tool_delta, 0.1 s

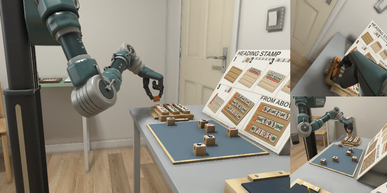R 47 193 959, 16 99 4, 96 -16 21, 11, tips 15 29 124, 15 64 125, 7 45 62, -10 43 56, -22 42 51. Base. Camera 263, 0 20 98, 100 0 0

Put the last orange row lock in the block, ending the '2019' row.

R500500503500501500489t502520494i503482493m500499501r500500500l500500500 B500500500
